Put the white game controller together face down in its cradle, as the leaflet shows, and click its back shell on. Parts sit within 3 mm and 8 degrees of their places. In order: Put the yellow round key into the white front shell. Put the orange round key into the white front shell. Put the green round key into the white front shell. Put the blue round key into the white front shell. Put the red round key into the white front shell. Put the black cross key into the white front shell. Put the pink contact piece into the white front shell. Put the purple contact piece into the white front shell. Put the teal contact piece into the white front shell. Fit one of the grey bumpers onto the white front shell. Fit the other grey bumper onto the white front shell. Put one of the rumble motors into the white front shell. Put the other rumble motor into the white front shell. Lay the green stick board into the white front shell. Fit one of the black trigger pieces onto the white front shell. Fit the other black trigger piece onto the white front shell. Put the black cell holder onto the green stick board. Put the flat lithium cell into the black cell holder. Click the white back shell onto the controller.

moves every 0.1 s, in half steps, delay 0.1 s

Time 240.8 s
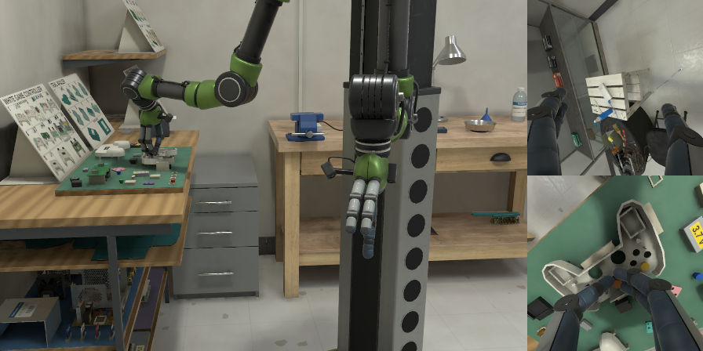C515 R410606717500600500457500410003t500490646i512506646m488513647e482550669 L542590473483581444526559577126t500575645i512426647m488426647e572556571

hold
hold
R502498500
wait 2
R502502502
R504506502502498500500
R504510502
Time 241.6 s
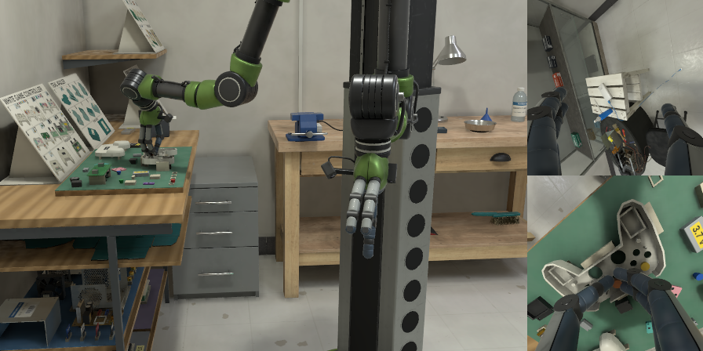C515 R410606717500600500457500410003t500490646i512506646m488513647e482550669 L542590473483581444525559577126t500575645i512426647m488426647e572556571

R504510500
R502506500500500500500
hold
hold
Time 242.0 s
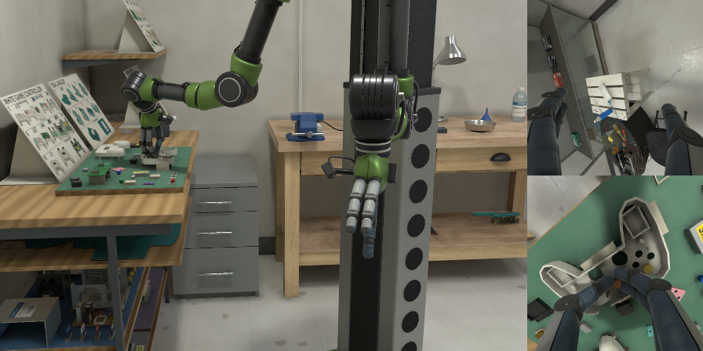C515 R410608718500600500458500409003t500490646i512506646m488513647e482550669 L542590473483581444525559577126t500575645i512426647m488426647e572556571

hold
Rt500502499m500497499
Rt500501500m500499500
Rt500499500i500501500m500501500
Rt500498500i500503500m500502500
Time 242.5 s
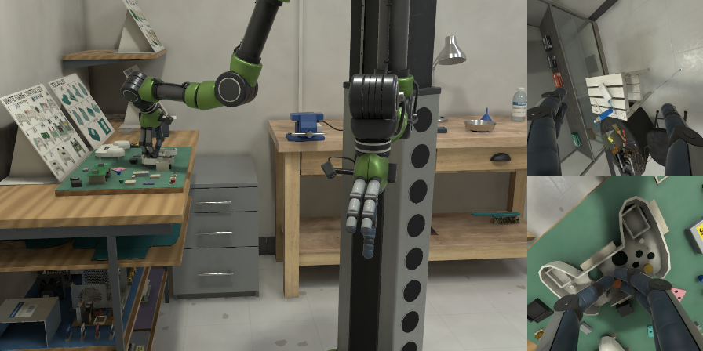C515 R410608718500600500458500409003t500490646i512506646m488514647e482550669 L542590473483581444525559577126t500575645i512426647m488426647e572556571

Rt500496500i500504500m500503500
Ri500504500m500503500
Rt500497500i500504501
hold
